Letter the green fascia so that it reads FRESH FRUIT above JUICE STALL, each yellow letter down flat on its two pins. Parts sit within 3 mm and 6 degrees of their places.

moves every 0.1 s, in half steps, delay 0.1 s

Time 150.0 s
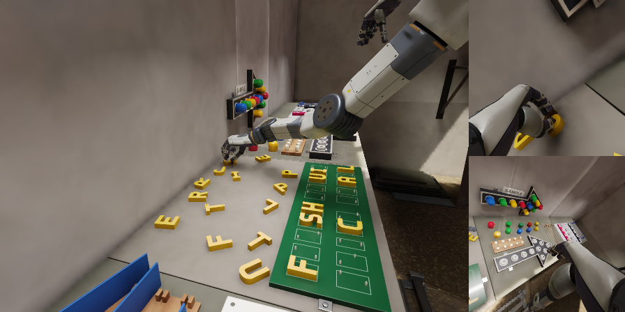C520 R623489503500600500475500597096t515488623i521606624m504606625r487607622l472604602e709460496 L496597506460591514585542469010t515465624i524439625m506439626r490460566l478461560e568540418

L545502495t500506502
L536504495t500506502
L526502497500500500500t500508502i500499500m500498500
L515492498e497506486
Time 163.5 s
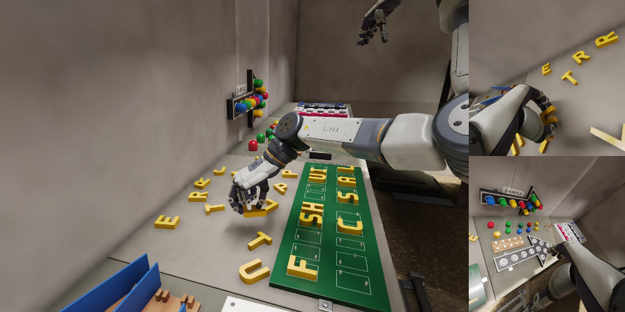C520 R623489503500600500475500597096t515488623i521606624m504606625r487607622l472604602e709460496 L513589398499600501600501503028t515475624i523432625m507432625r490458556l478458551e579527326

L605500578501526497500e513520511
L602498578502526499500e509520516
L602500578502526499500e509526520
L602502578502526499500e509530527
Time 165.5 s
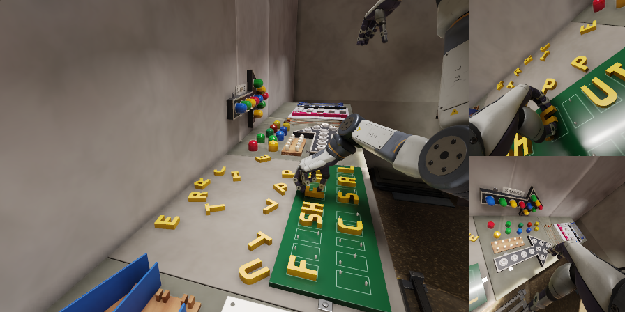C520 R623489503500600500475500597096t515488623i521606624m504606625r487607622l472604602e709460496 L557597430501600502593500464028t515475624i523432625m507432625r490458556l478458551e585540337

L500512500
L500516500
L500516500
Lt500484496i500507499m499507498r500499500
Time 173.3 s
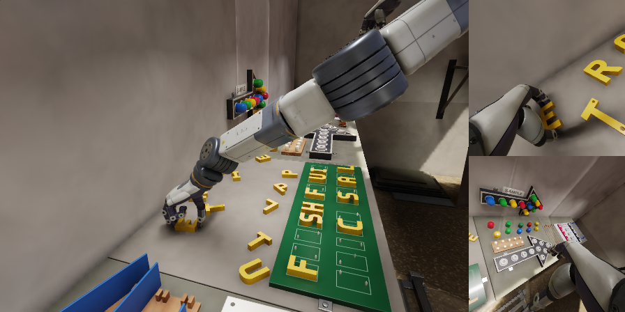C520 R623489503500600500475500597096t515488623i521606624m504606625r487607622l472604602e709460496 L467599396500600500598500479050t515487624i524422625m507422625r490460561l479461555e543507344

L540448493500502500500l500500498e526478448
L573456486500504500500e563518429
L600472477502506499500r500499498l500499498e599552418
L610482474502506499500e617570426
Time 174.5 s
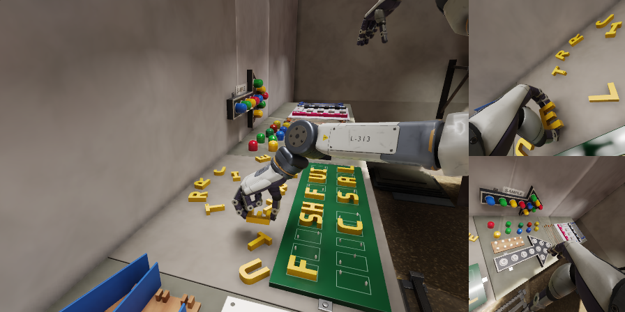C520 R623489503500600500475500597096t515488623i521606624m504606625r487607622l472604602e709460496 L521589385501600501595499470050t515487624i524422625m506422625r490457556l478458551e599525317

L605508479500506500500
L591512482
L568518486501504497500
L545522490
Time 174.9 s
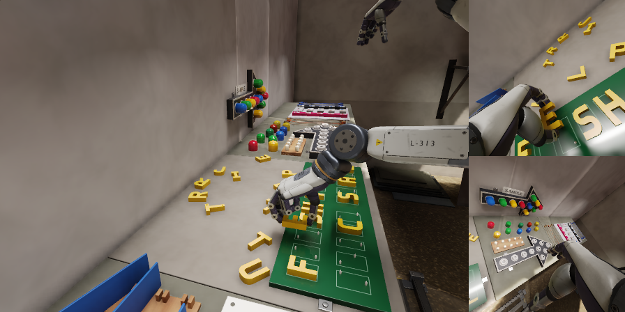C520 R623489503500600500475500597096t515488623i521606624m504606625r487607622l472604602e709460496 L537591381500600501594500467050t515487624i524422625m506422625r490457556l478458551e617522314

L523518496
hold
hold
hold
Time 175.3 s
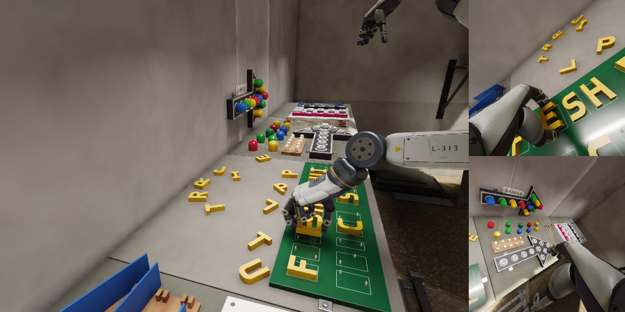C520 R623489503500600500475500597096t515488623i521606624m504606625r487607622l472604602e709460496 L542593380501600501594499466050t515487624i524422625m506422625r490457556l478458551e620522314

L500506500
L498510501
L498512501
L497512499
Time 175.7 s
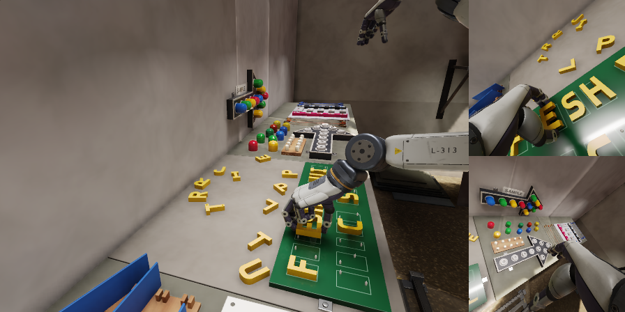C520 R623489503500600500475500597096t515488623i521606624m504606625r487607622l472604602e709460496 L542595380502600501594499466050t515487624i524422625m506422625r490457556l478458551e620523315

L499512498
L500510500
L500510500
L500512500
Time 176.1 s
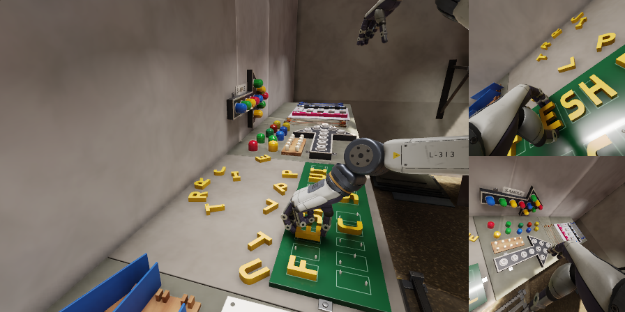C520 R623489503500600500475500597096t515488623i521606624m504606625r487607622l472604602e709460496 L541597380502600501594499466050t515487625i524422625m506422625r490457556l478458551e620523315

L500516500
L500516500
hold
hold
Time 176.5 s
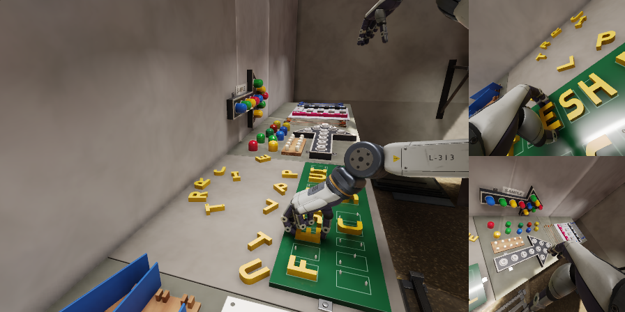C520 R623489503500600500475500597096t515488623i521606624m504606625r487607622l472604602e709460496 L541598380501600501594500466050t514488625i523423625m506423625r490457556l478458551e620524316

hold
Lt501486498i500507499m500506499
Lt500495500i500502500m500502500
Lt500501500i500499500m500499500
Lt500503500i500496500m500497500
Lt500504500i500494500m500495500
Lt500504500i500491500m500492500r500502504l501502503
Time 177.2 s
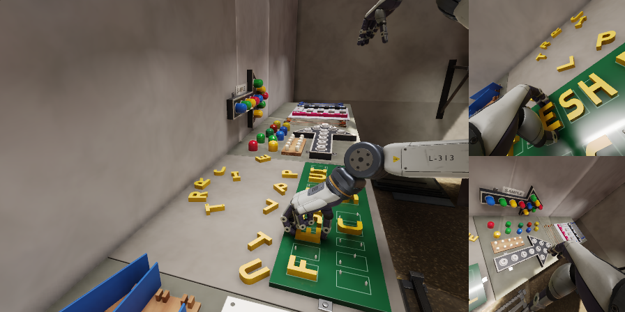C520 R623489503500600500475500597096t515488623i521606624m504606625r487607622l472604602e709460496 L541598380501600501594500466054t514490624i523422625m506421624r490457556l478458551e620524316

Lt501504500i500490500m500492501r500501504l501503505
Li500490500m501493501r500502507l501502506
Li500493500m501495501
Li500495500r500500504l500500504
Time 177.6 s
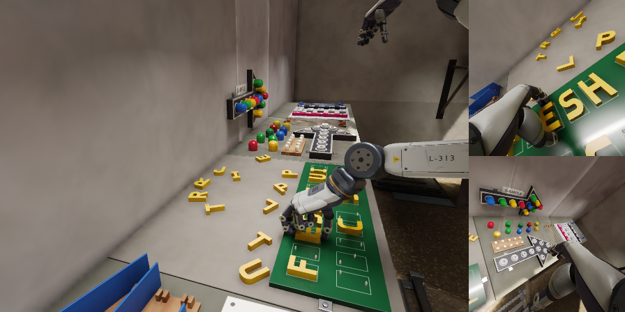C520 R623489503500600500475500597096t515488623i521606624m504606625r487607622l472604602e709460496 L541598380501600501594500466064t515493624i523412625m506416624r490459562l479460557e620524316

Lm501494502r500500502l500500502
Li500500501r500500502l500500502
L500508500t500500501i500503501m500496502r500501502
L500498500t500494500m500501501
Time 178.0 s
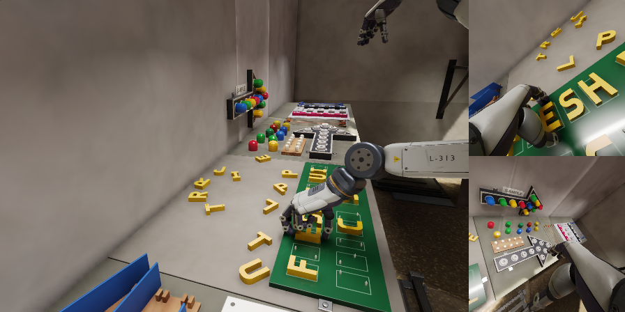C520 R623489503500600500475500597096t515488623i521606624m504606625r487607622l472604602e709460496 L541598380500600501594500466066t515494624i524410626m507416625r490460565l478461559e621524316

L500484500t500487499i500507500m500504500r500500498l501500498
L494460501t501481498i500509500m500508499r500500497
L492444502t500503500i500502500m500498500r500500501l501500501
L492454502t499507500r500500502l500500502
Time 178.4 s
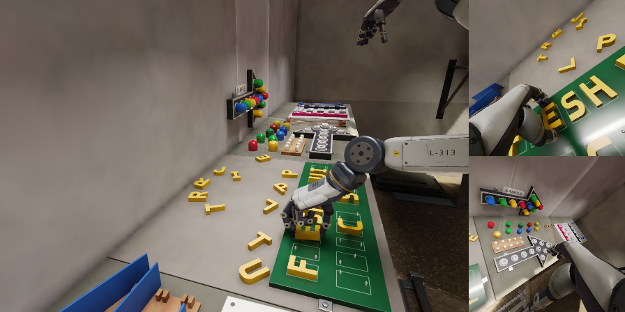C520 R623489503500600500475500597096t515488623i521606624m504606625r487607622l472604602e709460496 L541591380501600501594499466053t516486624i524417626m506418625r490460565l479461558e619522314

L497478502t499510500
Lt499504500
hold
Lt500499500
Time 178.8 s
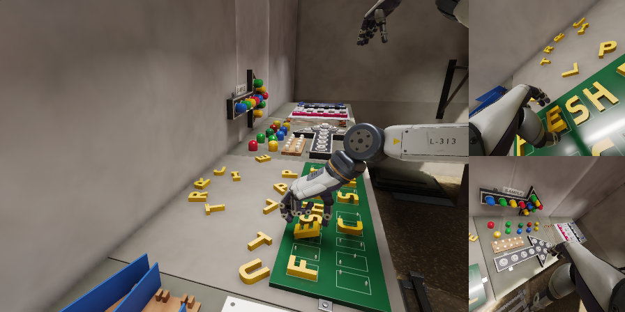C520 R623489503500600500475500597096t515488623i521606624m504606625r487607622l472604602e709460496 L540590381502600501594499466062t515492624i524415626m506415625r490460566l478461560e618521313

Li500498500m500501500
Lt500504500i498493500m499511498
Lt500512501i495486500m498533479
Lt501514500i495486499m499539461
Lt501514499i494487498m501527455
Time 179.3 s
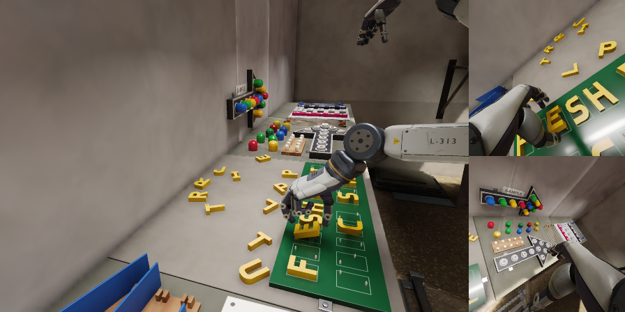C520 R623489503500600500475500597096t515488623i521606624m504606625r487607622l472604602e709460496 L541589381502600501594499466064t515500625i520404626m504438614r490460566l478461560e618521313

Lt500510498m502510470
Lm501501488
Lm500501496
hold
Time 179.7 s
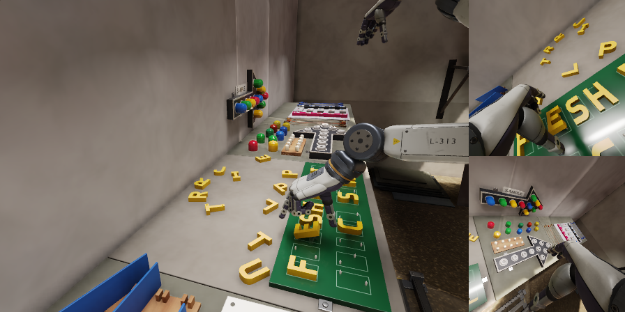C520 R623489503500600500475500597096t515488623i521606624m504606625r487607622l472604602e709460496 L541589381502600501594499466071t515512623i516395624m506456576r490460566l478461560e618521313

Lt500498501i499502501
L495498503498504501500t500483502i499517502m500500499
L487494510495508503500i499513501
L471492521489516504500t500487500i500512500
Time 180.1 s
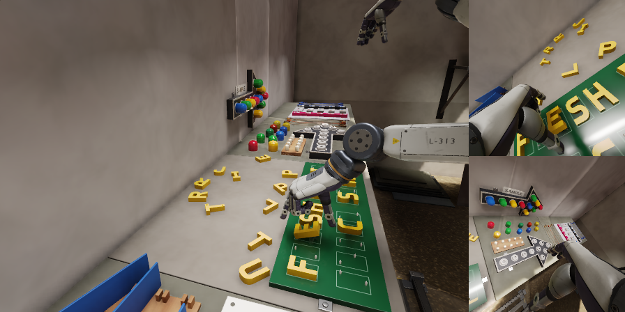C520 R623489503500600500475500597096t515488623i521606624m504606625r487607622l472604602e709460496 L540589381501600500593499464054t515502625i515408626m506456574r490460566l478461560e617521313

L451494535482526508500t500495500i500509500
L428500548471538514500i500512500e404530522
L412504560465546520500t500499498i500512500e391534535
L404506566464552525500t500492499i500510499e379522539
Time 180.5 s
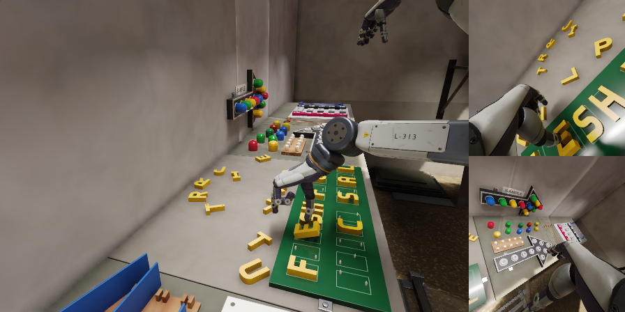C520 R623489503500600500475500597096t515488623i521606624m504606625r487607622l472604602e709460496 L527589389491598484583499444042t515496625i515420626m506456574r490460566l478461560e600525317

L401506568467554531500t500490500i500512500
L402508567470556533500t500489500i500511500
L401508565472556536500t500489500i500505500
L403512564475556537500t500490500i500504500
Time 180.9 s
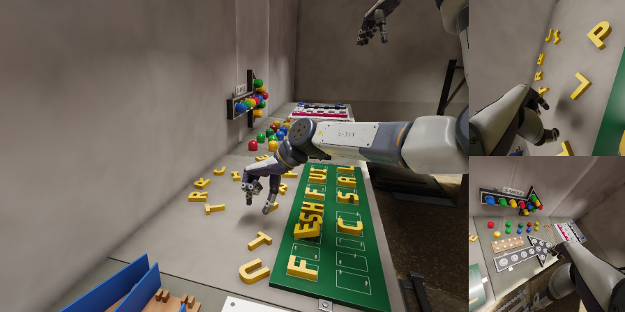C520 R623489503500600500475500597096t515488623i521606624m504606625r487607622l472604602e709460496 L507590402462589473558500418024t515483625i515432625m506457574r490460566l478461560e578525325

L404516562479554540500t500490500
L412522555484550537500t500499499i500505499
L423528546488544535500t500493498i501510497m500500498r500500498l500500498
L447532532493530525500t500498499i500503499m500500501r501500500l500501500
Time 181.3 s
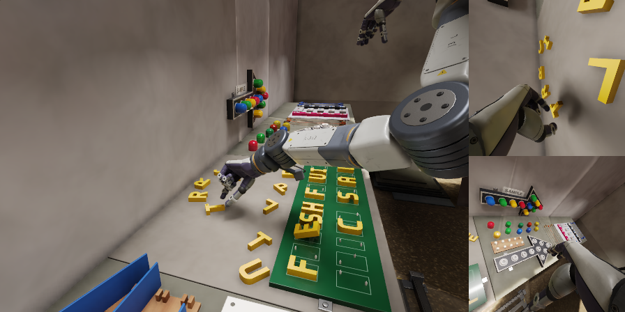C520 R623489503500600500475500597096t515488623i521606624m504606625r487607622l472604602e709460496 L487594414432571481525499403012t515474623i516439624m506457573r490460565l478461559e566526333

L470534520497518515500t501491499i501506499m500500499r500500499l501500499
L489526509500510507500t501487498i501509498m500500497r500500497l501500497
Lt501486496i502512496l501499497
Lt499504502i499492502m500500502r500500502l500500502
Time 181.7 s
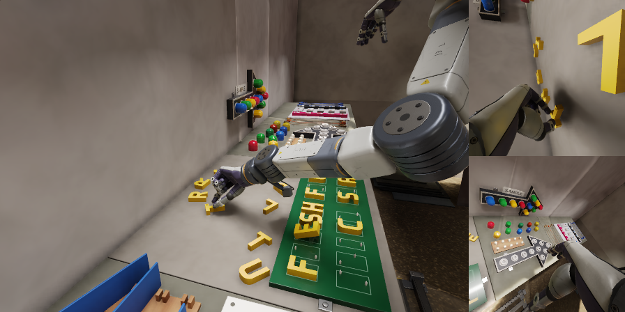C520 R623489503500600500475500597096t515488623i521606624m504606625r487607622l472604602e709460496 L485597416427567485519499402000t516461621i517448621m506457571r490460562l479460556e566529338

Lm500500502r500500502l500500502
Lt499510503m500500502r500500502
Lt500510501i499490501m500500501r500500501l500500501
Lt500508500i499492500
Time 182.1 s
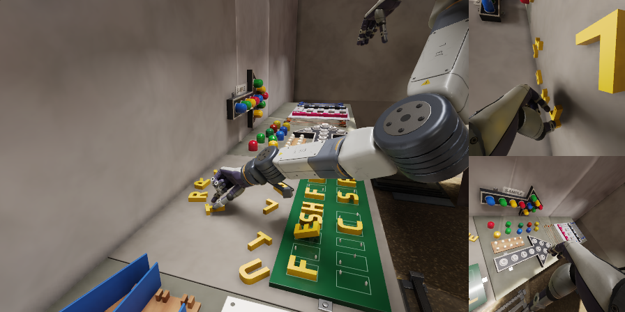C520 R623489503500600500475500597096t515488623i521606624m504606625r487607622l472604602e709460496 L485597416427567485519500402012t515473625i515434625m506457573r490460565l479461559e566529337

Li500494500
hold
hold
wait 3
L498516501
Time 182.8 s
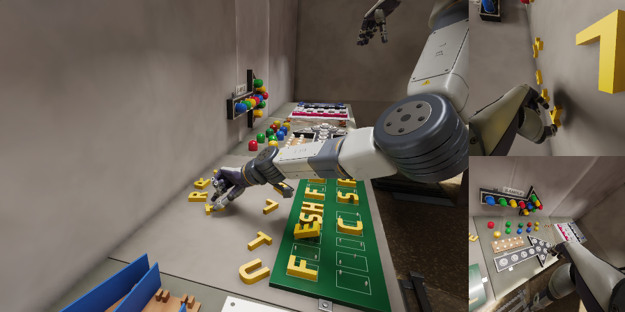C520 R623489503500600500475500597096t515488623i521606624m504606625r487607622l472604602e709460496 L485597416428567485519500402021t515479624i515428625m506457574r490460566l479461560e566529337

L498530501
L498534501
L499526503
L500514500
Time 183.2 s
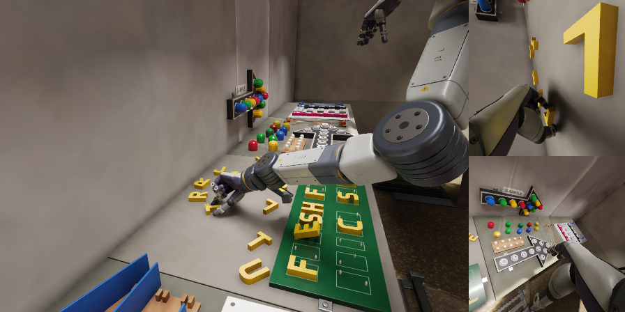C520 R623489503500600500475500597096t515488623i521606624m504606625r487607622l472604602e709460496 L484602416427567486519500402021t514479624i515429625m506457574r490460566l479461560e567533340

L501514497t501494500i500504500
hold
Lt502494500i501505500
Lt502494500i501505500
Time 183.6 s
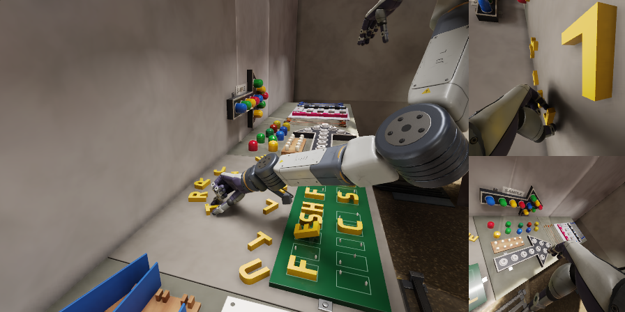C520 R623489503500600500475500597096t515488623i521606624m504606625r487607622l472604602e709460496 L484602417427567486519501402016t513475625i514430625m506457574r490460566l479461560e568533340

Lt502494500i501505500
Li501506500
Lt502495500i501507500
Lt502494500
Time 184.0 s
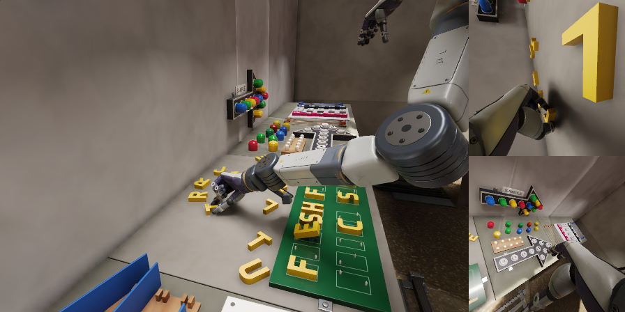C520 R623489503500600500475500597096t515488623i521606624m504606625r487607622l472604602e709460496 L485602417427567486519501402011t513470625i514432626m506457574r490460566l479461560e568533341

Li501509500
Lt501494500i501510499
Lt501494500i501511499
Lt501494500i502513499
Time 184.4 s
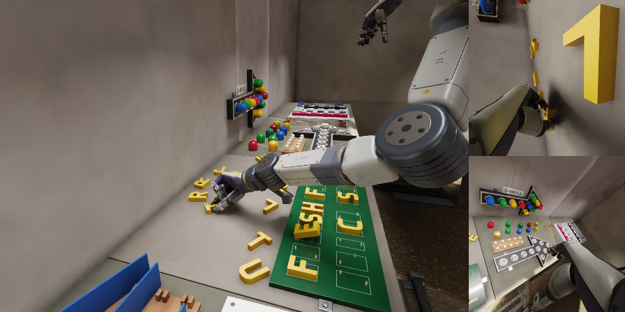C520 R623489503500600500475500597096t515488623i521606624m504606625r487607622l472604602e709460496 L485602417427567487519501402004t514464625i514434627m506457574r490460566l479461560e568533341

Lt501494499
Lt501494500i502514498
Lt501493498i503516496
Lt502488496i504521494m500500497r500500497l500500497
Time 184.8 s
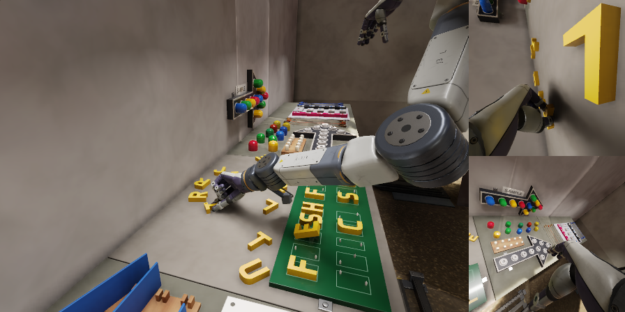C520 R623489503500600500475500597096t515488623i521606624m504606625r487607622l472604602e709460496 L484602417427567487519501402000t514460625i515438628m506457574r490460566l479461560e568533341

Lt502484493i504524491l501500497
Li504524492m500500497r500500497
Lt502484494i504524492m500500497r500500497l501499498
Lm500500497r500500497l501500498
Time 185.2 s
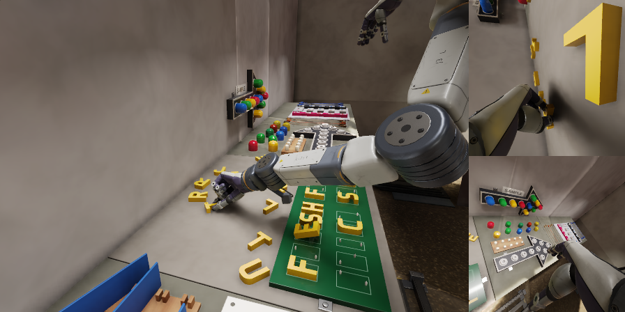C520 R623489503500600500475500597096t515488623i521606624m504606625r487607622l472604602e709460496 L484602417427567487519501402000t514459624i515439628m506456571r490460562l479460556e568533341

Lm500500497l500500498
Lm500500497r500500497l500500498
L500508491
L499498489m500500497r500499497l500499498
L499482489498492492500
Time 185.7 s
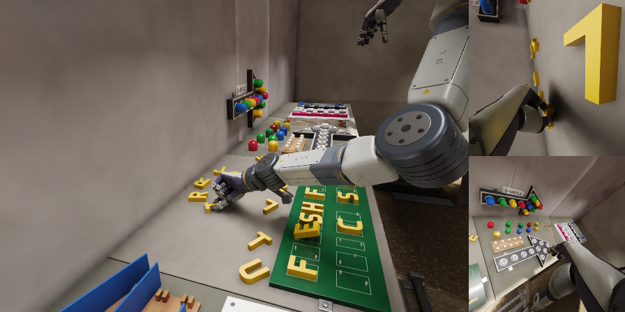C520 R623489503500600500475500597096t515488623i521606624m504606625r487607622l472604602e709460496 L485601417427567486519501402000t514459624i515439628m506456567r490460559l479460554e568533340

L497466495503484485500m500500497l500499498
L498458497509472472500t502488496i503517495m500499498r499499499
L501468495514458460500t502491497i502513496l500499499
L502480492521448451500m500499500r499498500e457464506
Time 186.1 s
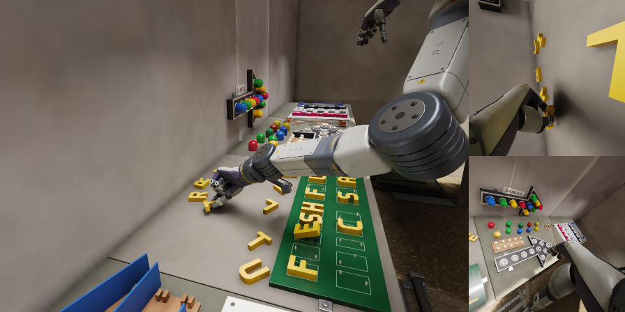C520 R623489503500600500475500597096t515488623i521606624m504606625r487607622l472604602e709460496 L485596415438576480531501405000t514461625i515441627m506456564r490459557l478459552e561525338

L500490491527444450500t502489497m500500501l500500501
L498494488531446453500i502512497r500499501
L500496484534446455500
L501494486539446459500
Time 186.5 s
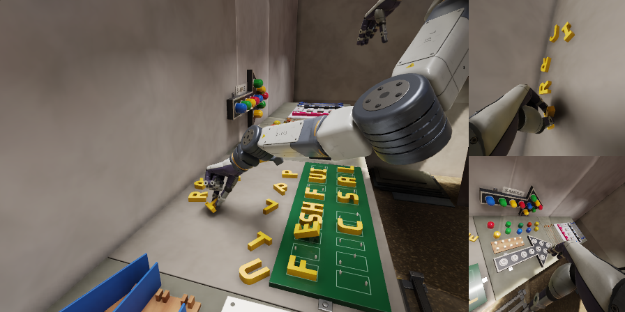C520 R623489503500600500475500597096t515488623i521606624m504606625r487607622l472604602e709460496 L486595413478596481566500425000t514461625i516440627m506455564r490458558l478459552e557523339

L504498484541444463500
L503500482544444468500
L505500481547446473500
L506500478551446476500
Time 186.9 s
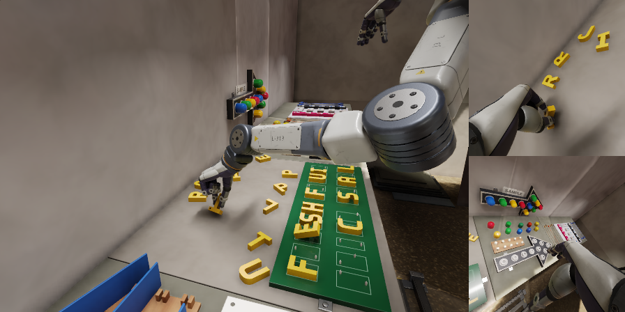C520 R623489503500600500475500597096t515488623i521606624m504606625r487607622l472604602e709460496 L488595411502600502587500450000t514462625i516441627m506455564r490458558l478459552e564528338

L506500478554444481500
L509502479555444487500
L511504480555444492500
L512506481551450496500
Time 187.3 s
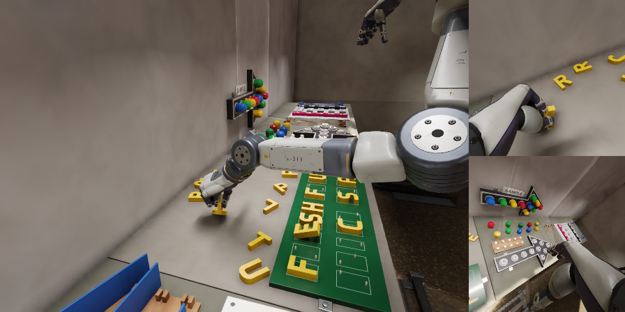C520 R623489503500600500475500597096t515488623i521606624m504606625r487607622l472604602e709460496 L489594408505590543599500489000t514462625i516441627m506455564r490458558l478459552e579538338

L510508485546456499500
L510510490536464502500t503488496m500500501
L508512493524474502500
L504514495514484504500
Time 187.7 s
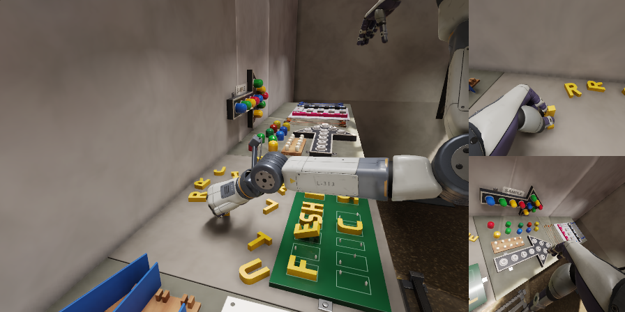C520 R623489503500600500475500597096t515488623i521606624m504606625r487607622l472604602e709460496 L491595406493577563599499513000t515461625i516441627m506455565r490458558l478459552e593546343

L502516499505494501500
L500514500
hold
Lt502486495i502513496
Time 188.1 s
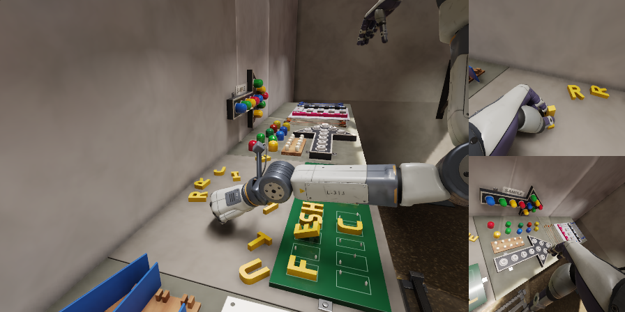C520 R623489503500600500475500597096t515488623i521606624m504606625r487607622l472604602e709460496 L491597406489574566598500517000t515462625i516441627m506455565r490458558l478459552e594547344

Lt502484495i502514496m500500499r500500499l501500499
Lt502483494i502516495m500500498
L500506500t502482494i502518494
Lt502481493i503519493r500499499l500499499
L500508500t502486495i502514496
Lt501495499i501505499r500500499l500500501
Lt500501500i500499500r500501501l500501501
Lt500503500i500497500m500500501
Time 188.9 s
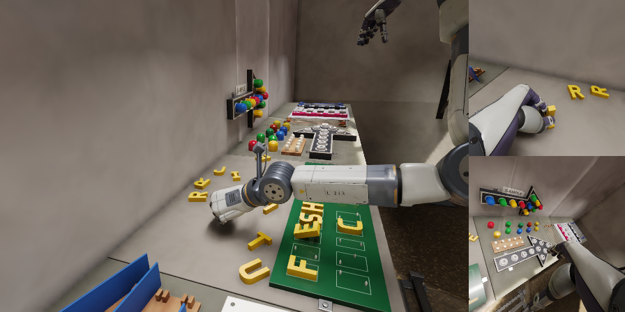C520 R623489503500600500475500597096t515488623i521606624m504606625r487607622l472604602e709460496 L491597406489574566598500517000t516463626i516440627m506455563r490458557l478459552e594547344

Lt500505500i499495500
Lt500515499i499486498m500501505r500502503l500500502
Lt499516499i499486498m500500504r500503504l501503503
Lt500511499i500490498m500500504r500501506l501502505
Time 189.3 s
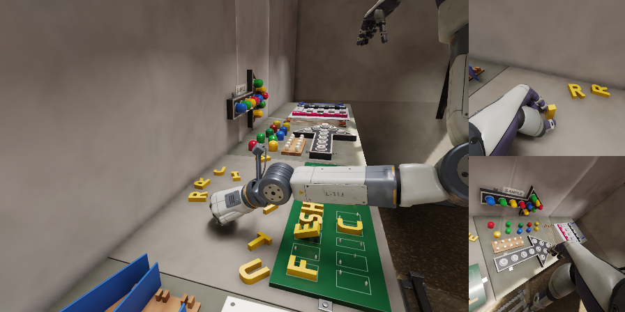C520 R623489503500600500475500597096t515488623i521606624m504606625r487607622l472604602e709460496 L491598406489575566599499517017t515475625i515429626m507456567r490460560l478460554e594547344

Li500497499m500500502l500500503
Lt500501500i500501500m500500505r500499503l500500503
L498500501497500499500m500501505r500500502
L498498504482500497500r500500502l501500502
